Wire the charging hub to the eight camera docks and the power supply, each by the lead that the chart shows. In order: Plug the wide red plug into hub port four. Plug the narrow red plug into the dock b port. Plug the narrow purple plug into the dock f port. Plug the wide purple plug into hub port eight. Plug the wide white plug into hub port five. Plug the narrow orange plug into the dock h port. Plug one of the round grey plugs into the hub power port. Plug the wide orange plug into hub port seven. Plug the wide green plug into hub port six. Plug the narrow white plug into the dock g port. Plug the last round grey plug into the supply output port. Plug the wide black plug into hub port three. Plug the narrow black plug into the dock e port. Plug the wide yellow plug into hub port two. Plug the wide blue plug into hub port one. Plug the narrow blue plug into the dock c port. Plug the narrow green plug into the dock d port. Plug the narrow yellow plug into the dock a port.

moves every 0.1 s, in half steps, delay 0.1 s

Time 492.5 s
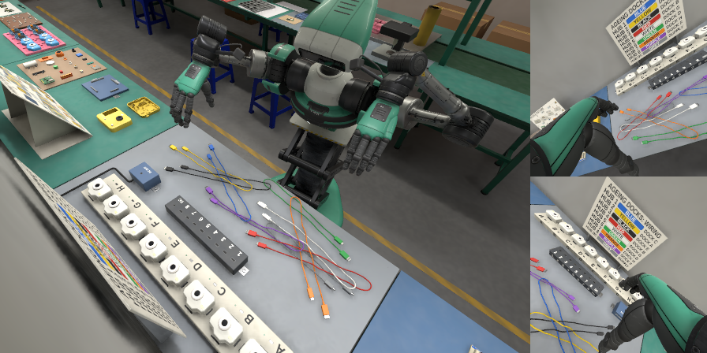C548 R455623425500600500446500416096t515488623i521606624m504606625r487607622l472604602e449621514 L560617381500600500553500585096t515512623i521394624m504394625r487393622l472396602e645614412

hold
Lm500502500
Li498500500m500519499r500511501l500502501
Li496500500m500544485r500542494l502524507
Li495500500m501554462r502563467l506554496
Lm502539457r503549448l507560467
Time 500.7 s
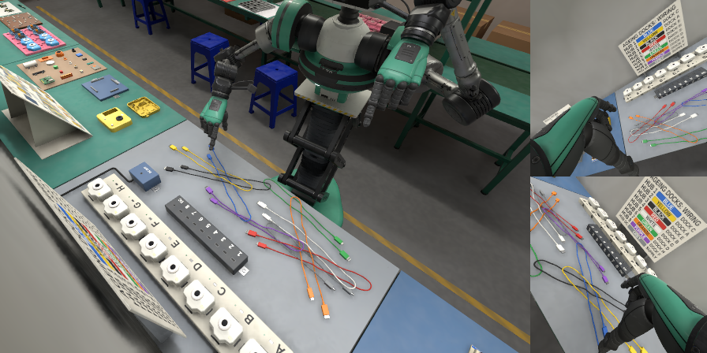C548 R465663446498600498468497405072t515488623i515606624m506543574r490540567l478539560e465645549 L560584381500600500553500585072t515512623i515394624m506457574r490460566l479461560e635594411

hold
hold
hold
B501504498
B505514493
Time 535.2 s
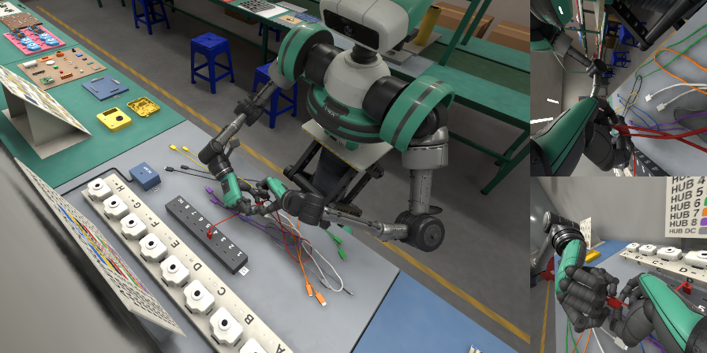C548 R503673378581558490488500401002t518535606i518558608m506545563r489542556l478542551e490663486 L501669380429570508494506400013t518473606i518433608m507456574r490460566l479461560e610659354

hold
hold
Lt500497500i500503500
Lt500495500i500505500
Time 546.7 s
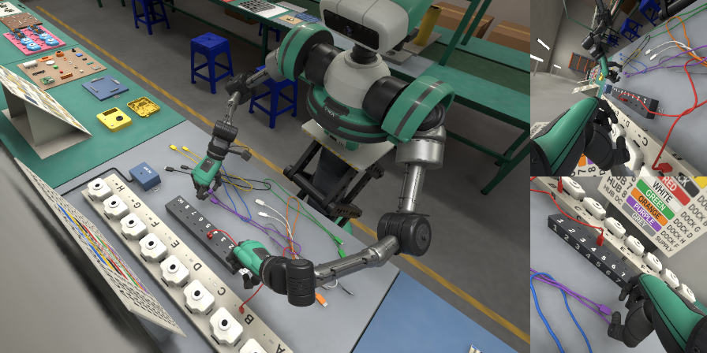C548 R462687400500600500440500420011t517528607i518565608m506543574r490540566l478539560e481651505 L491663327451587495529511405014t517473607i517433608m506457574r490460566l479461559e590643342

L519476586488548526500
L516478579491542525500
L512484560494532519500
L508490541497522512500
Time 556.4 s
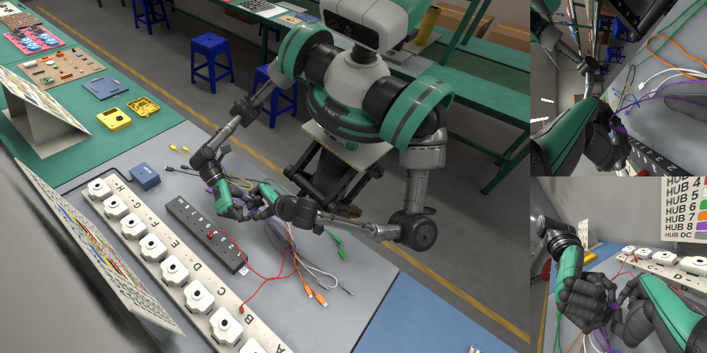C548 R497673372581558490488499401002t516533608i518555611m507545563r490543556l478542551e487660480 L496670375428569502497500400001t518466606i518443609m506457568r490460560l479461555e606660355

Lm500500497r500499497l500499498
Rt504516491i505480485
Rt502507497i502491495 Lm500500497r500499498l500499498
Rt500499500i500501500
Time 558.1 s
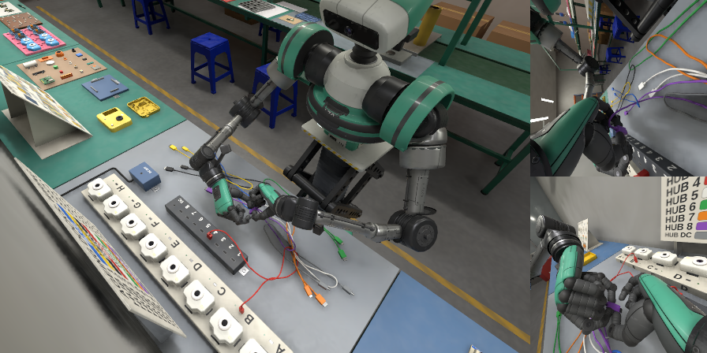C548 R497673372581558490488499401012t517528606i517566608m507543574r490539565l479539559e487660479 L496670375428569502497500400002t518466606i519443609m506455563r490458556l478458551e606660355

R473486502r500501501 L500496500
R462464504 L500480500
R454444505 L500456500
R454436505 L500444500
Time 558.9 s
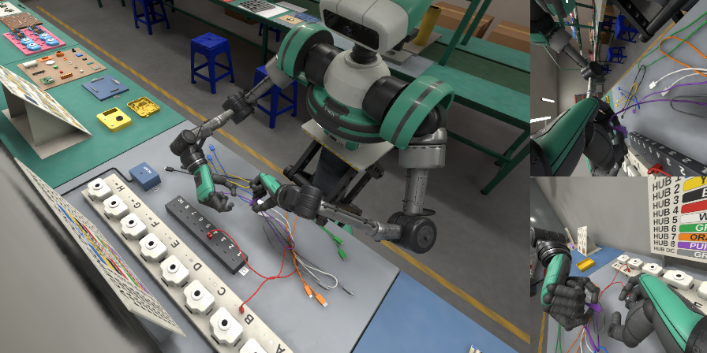C548 R485659373581558490488499401012t517528606i517566608m507543574r490540566l479539560e481654477 L496659375428569502497500400002t518466606i519443609m506455563r490458556l478458551e603657352

hold
hold
hold
hold
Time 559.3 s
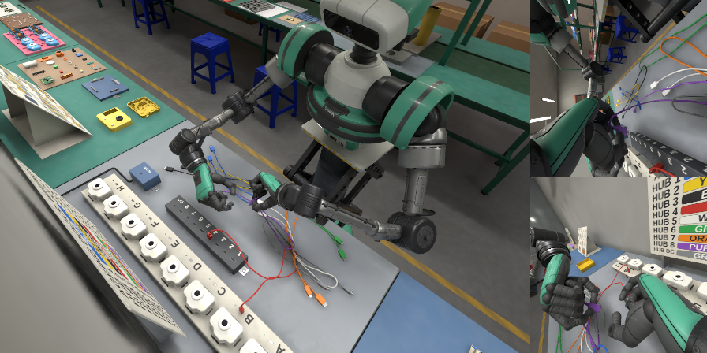C548 R485659373581558490488499401012t517528606i517566608m507543574r490540566l479539560e480653477 L496659375428569502497500400002t518466606i519443609m506455563r490458556l478458551e603657351

hold
hold
hold
hold
B501497500
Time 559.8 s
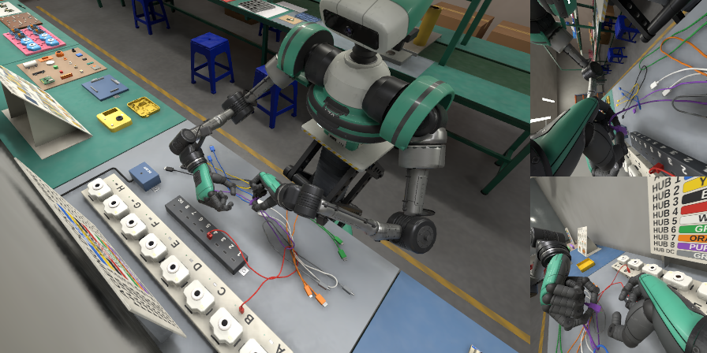C548 R485659373581558490488499401012t517528606i517566608m507543574r490540566l479539560e480653477 L496659375428569502497500400002t518466606i519443609m506455563r490458556l478458551e603657351

Lt501480488i505522481l500500499 B502487500
B505472500
B507458501
B509447501
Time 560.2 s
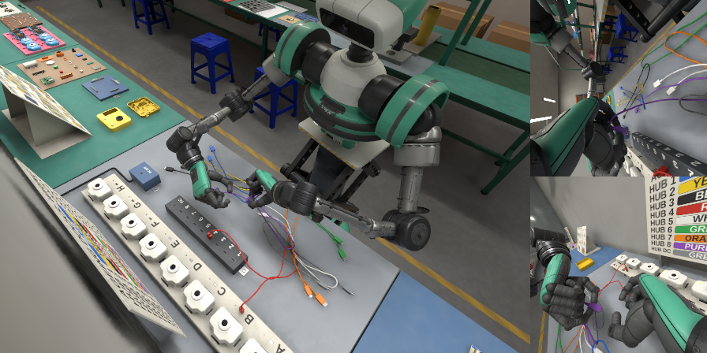C548 R478659378581558490488500401012t517528606i517566608m507543574r490540566l479539560e473653483 L490659380428569503497500400002t517466606i519443609m506455563r490457556l478458551e596657358

B509440501
B510437500
B510438501
B510442501
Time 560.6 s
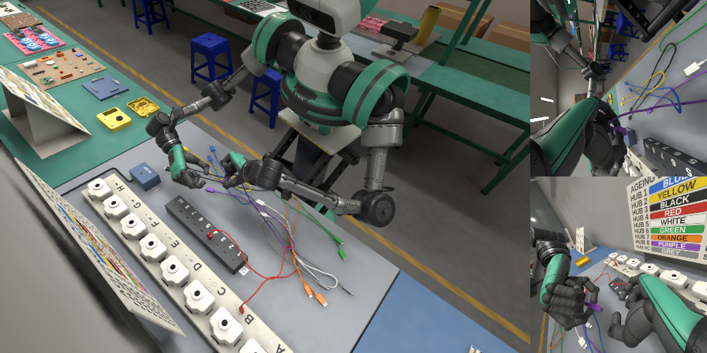C548 R459659395581558490488499401012t517528606i517566608m507543574r490540566l479539560e454653499 L470659397428569502497500400002t517466607i519443609m506455563r490457556l478458551e577657374

B508450501
B506462500
B503476500
hold
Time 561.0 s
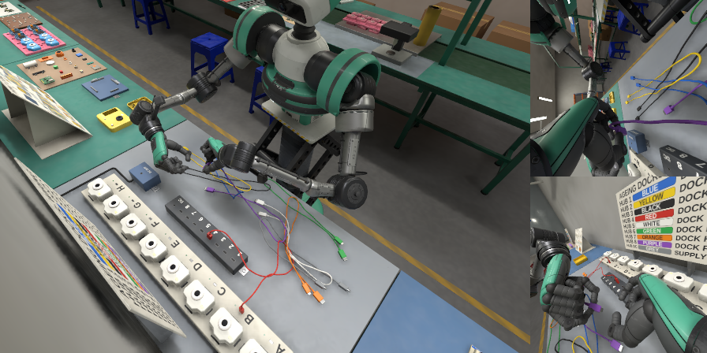C548 R446659406581557490488499401012t517528606i517566608m507543574r490540566l479539560e443654508 L458659408428570502497500400002t517466607i519443609m506455563r490457556l478458551e566657383

hold
hold
hold
hold
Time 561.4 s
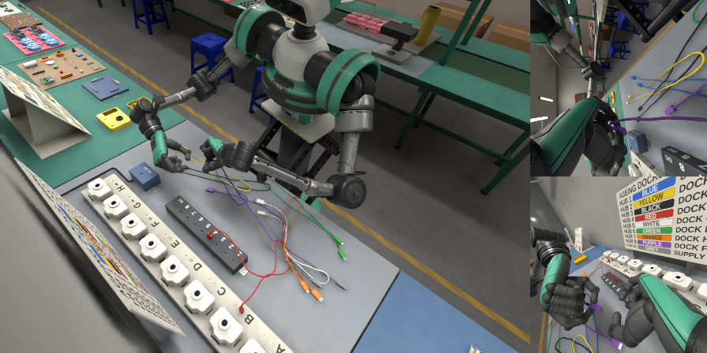C548 R447659406581558490488499401012t517528606i517566608m507543574r490540566l479539560e442654509 L458659407428569502497500400002t517466607i519443609m506455563r490457556l478458551e565657385

hold
hold
hold
hold
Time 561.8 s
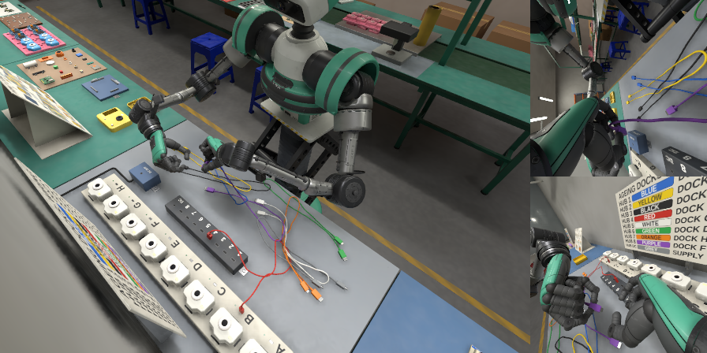C548 R446659406581558490488499401012t517528606i517566608m507543574r490540566l479539560e441653510 L458659408428569502497500400002t517466607i519443609m506455563r490457556l478458551e564657385

hold
hold
hold
R496498507503504505500t500499500i500501500
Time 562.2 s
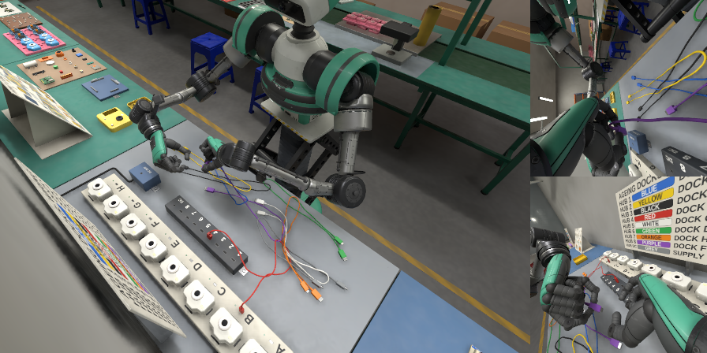C548 R446659406581558490488499401012t517528606i517566608m507543574r490540566l479539560e442653509 L458659408428569502497500400002t517466607i519443609m506455563r490457556l478458551e565657385

R490498518506508511500
R480498535510516521500
R474498548515522528500 L498500500
R475502552518528532500 L493502496501496496500
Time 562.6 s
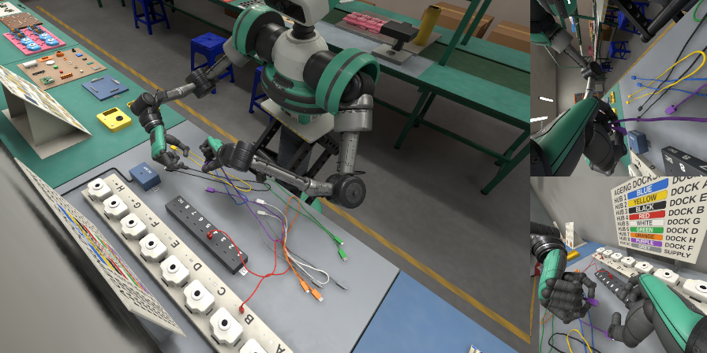C548 R443659410574566487481503402013t517527606i517567608m507543574r490540566l479539560e440653514 L458659408428569502497500400002t517466607i519443609m506455563r490457556l478458551e565657385

R481506549521530537500 L482508488504490491500
R490514539522530540500 L461518471510478484500t503481489r500499500
R498520530522530540500 L440528455514468474500
R501524525522530540500 L426536443517458467500
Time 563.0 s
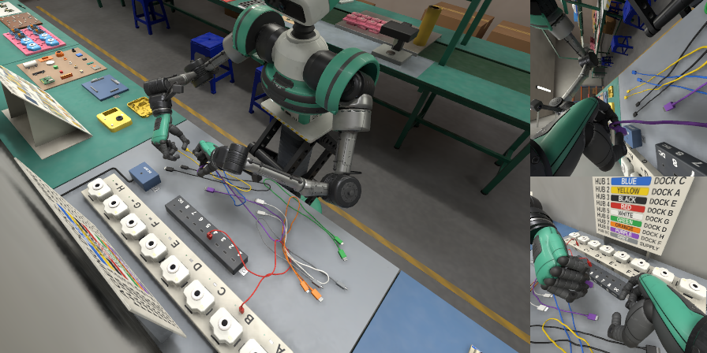C548 R439661419551584485459508409013t517527606i517567608m507543574r490540566l479539560e437649527 L453662404434575498507504400002t517466607i519443609m506455563r490457556l478458551e561657385

R501522523522530540500 L417538439518454465500
R503520523522530540500 L411536436518452463500
R503522525522530540500 L410532434518452463500
R503520523521530537500 L409522429518452463500
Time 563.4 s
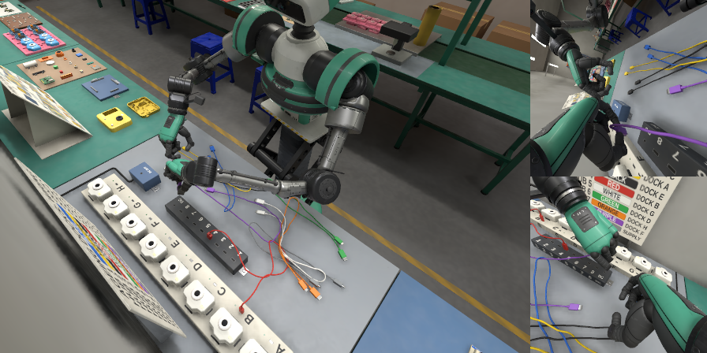C548 R439667425521597491436506423013t517527606i517567608m507543574r490540566l479539560e436647529 L435671389460591492543511410002t517466607i519443609m506455563r490457556l478458551e540650385

R502518519517526534500 L411516430518456465500
R503514515515520526500 L423520441514462470500
R502510511511512517500 L440530455511468478500
R501504506506506509500 L461538471507478485500
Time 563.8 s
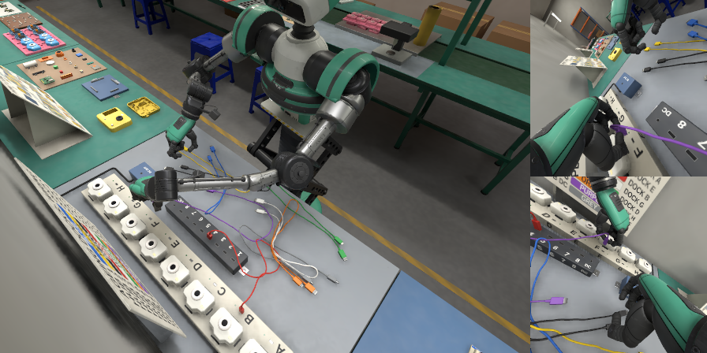C548 R438670429502600499425501434013t517527606i517567608m507543574r490540566l479539560e436648525 L420676377483598494567508426002t517466607i519443609m506455563r490457556l478458551e520637388

L475540482504486491500
R500498500500500500500 L490534492501492494500
L497522497
R500500500
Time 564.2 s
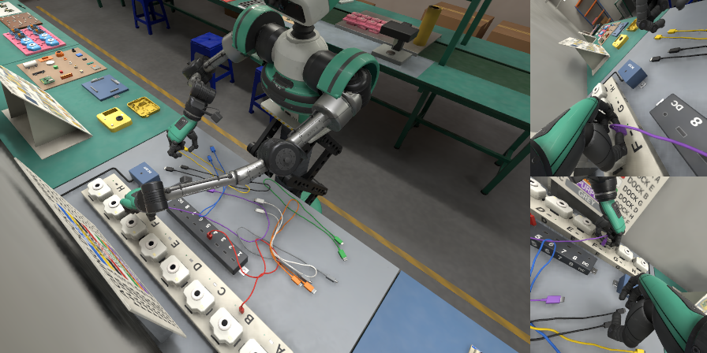C548 R438670429500600500425500434013t517527606i517567608m507543574r490540566l479539560e436648524 L417682375488599496572506431002t517466607i519443609m506455563r490457556l478458551e514632391

L500502500
hold
hold
L498506502500498502500
L498514502502496502500
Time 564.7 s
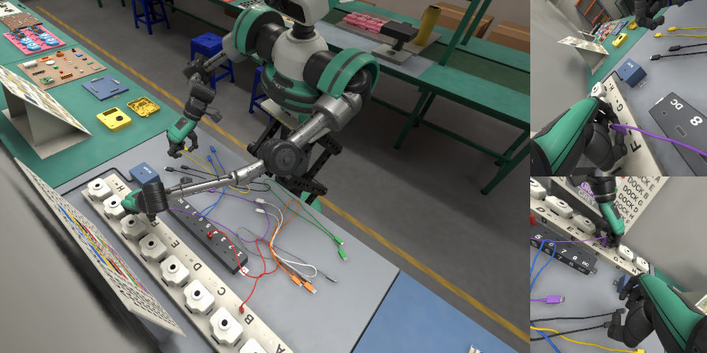C548 R438670429500600500425500434013t517527606i517567608m507543574r490540566l479539560e436648525 L417683375488599495572505431002t517466607i519443609m506455563r490457556l478458551e514632391

L500518502501494504500
L502516500501494504500
L502512498501492506500
L502512498501494506500
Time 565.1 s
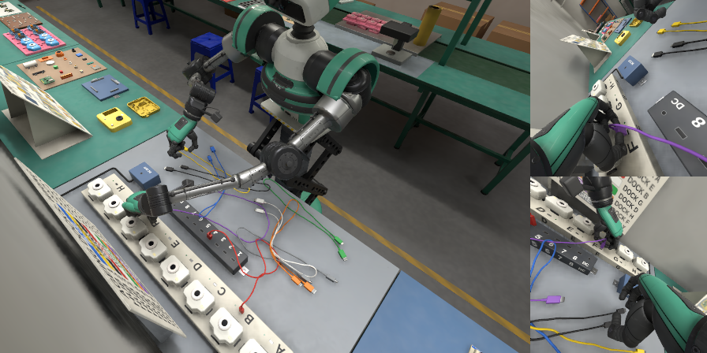C548 R438670429500600500425500434013t517527606i517567608m507543574r490540566l479539560e436648525 L417686375484599495575509434002t517466606i519443609m506455563r490457556l478458551e517636391

L502514500499508504500
L502516500500522500500
L502518500500514498500
L502518500500496498500
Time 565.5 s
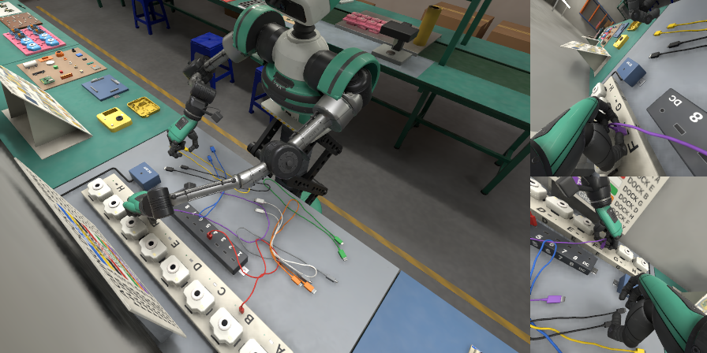C548 R438670429500600500425500434013t517527606i517567608m507543574r490540566l479539560e436648525 L417686375482598496570510429002t517466606i519444608m506455563r490457556l478458550e514633392

Lt503479487i504521485
hold
hold
hold
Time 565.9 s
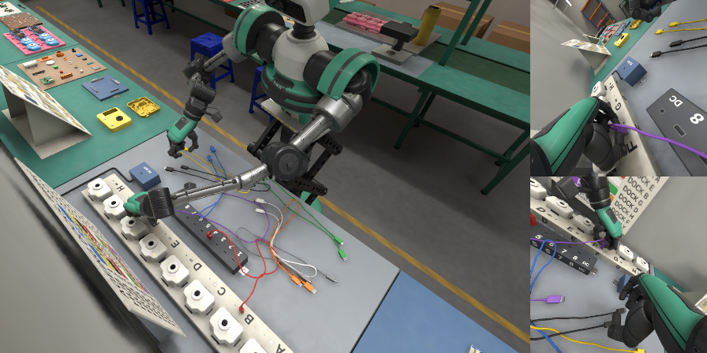C548 R438670429500600500425500434013t517527606i517567608m507543574r490540566l479539560e436648525 L417687375482598496572511432002t517466606i519443608m506455563r490457556l478458551e516636392

hold
L502520498495496505500
L504526499491494512500
L504530501t503478486
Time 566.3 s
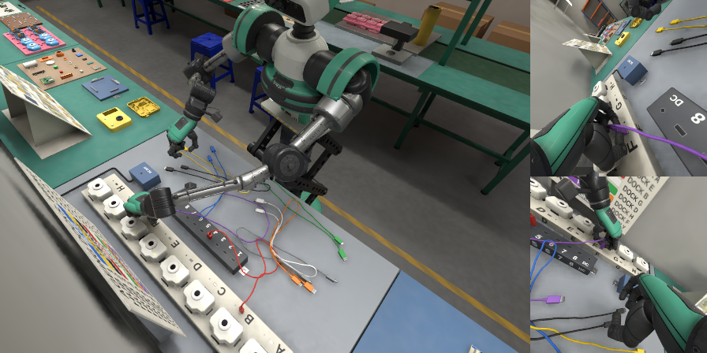C548 R438670429500600500425500434013t517527606i517567608m507543574r490540566l479539560e436648525 L416687375479598494573511433002t517466606i519443608m506455563r490457556l478458551e517637391

L504536501
hold
L502532500500500498500
L502524500
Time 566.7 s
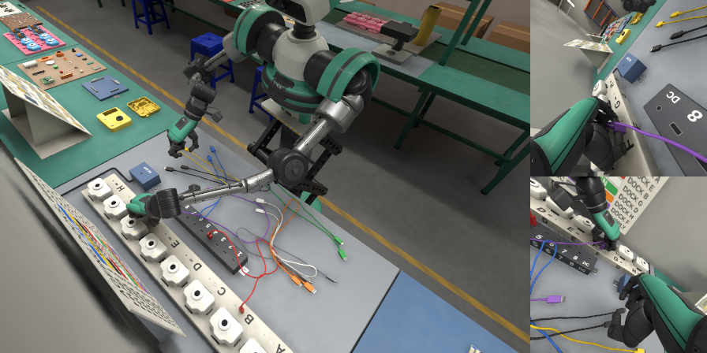C548 R438670429500600500425500434013t517527606i517567608m507543574r490540566l479539560e436648525 L417688375476597492573513433002t517465605i519442609m506455563r490457556l478458550e520641391

hold
hold
hold
R489492502 L502520500t504482490i504520486m500500501r500501501l500500501
R478480510500496500500 L500514500t502491496i501509493m500501505r500500503
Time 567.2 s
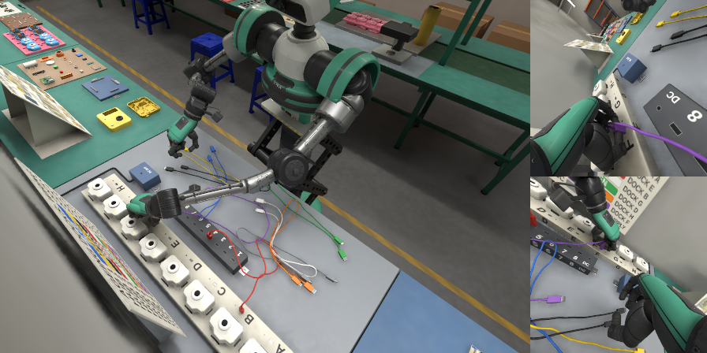C548 R438670429500600500425500434013t517527606i517567608m507543574r490540566l479539560e436648525 L417688375475597492573513433002t516465605i519442609m506455563r490457556l478458551e521642391

R459468522500492500500 L500508500500500500500t501503500i499496498m500500507r500503506l501502505
R442464533500488500500 L498502500t501507502i499491499m500502507r500502505l501502508
R430468542500486500500 L498496500t501509503i499490500m500500505r500501503
R424478549500484500500 L498488500t500506501i499493501m500500503r500500502
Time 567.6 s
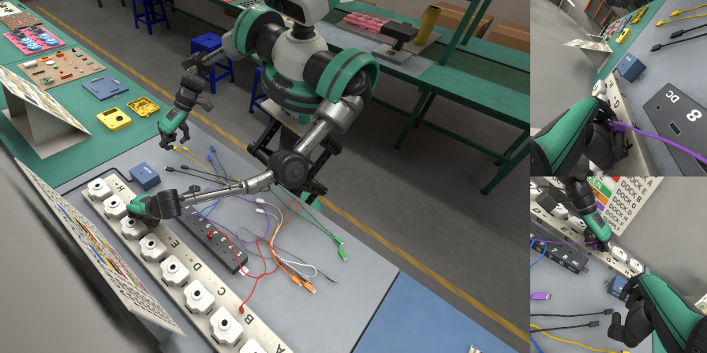C548 R427663435500600500430500429013t517527606i517567608m507543574r490540566l479539560e433642533 L416689375475597492573513433011t517471607i517434607m506456571r490459562l478461558e521642391

R422488551500484500500 L500476498t500502500i500498501m500500504r500500502
R424494547500484500500 L499462496m500500503r500500502
R439498536500488500500 L499438494500498500500i500501500m500500501r500500502
R460498524500492500500 L506422491502494500500
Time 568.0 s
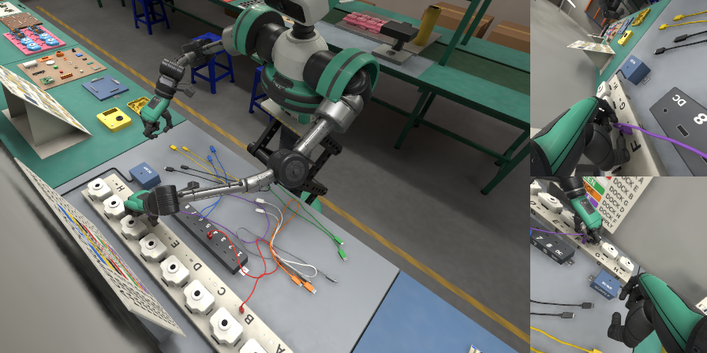C548 R414662444500600500437500422013t517527606i517567608m507543574r490540566l479539560e433636544 L416683374475596492574513434014t517474607i517432608m506456575r490459564l478461559e521641390

R481498510 L529416488502482498500r500501501
L555422483505470495500
R502500500 L579440482508458493500r500500501
L594454481510450492500
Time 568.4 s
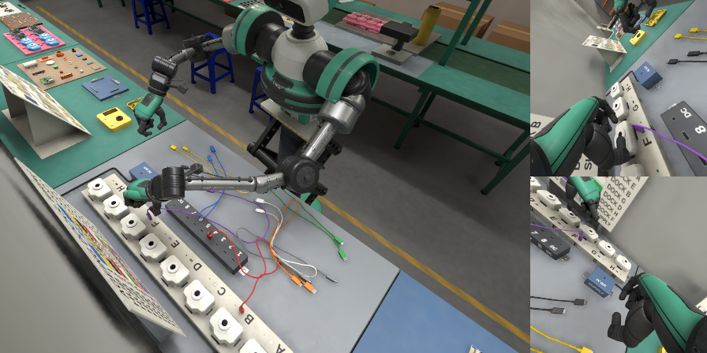C548 R410661446500600500439500421013t517527606i517567608m507543574r490540566l479539560e433633548 L423667372478597490583514445014t517473607i517433608m506456574r490460566l478461559e528642385

L606474482510444490500e604532473
L610484481512440490500
L612494481512440490500
L614498481512440490500
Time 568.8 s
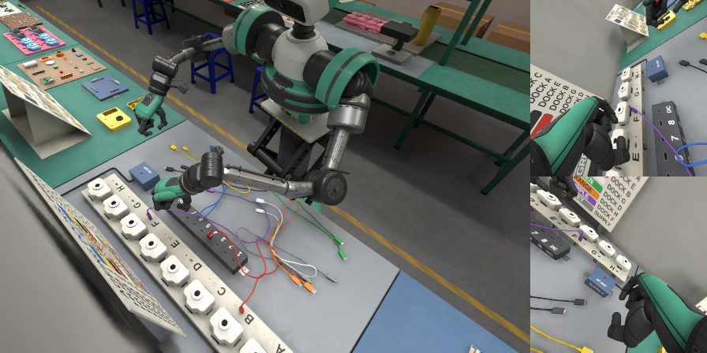C548 R411661446500600500439500421013t517527606i517567608m507543574r490540566l479539560e434633548 L444662368486599491598512482014t517473607i517433608m506456574r490460566l478460559e548649380

L614500481512440490500
L612500481512438490500
L606500482510442490500
L596500484510448490500
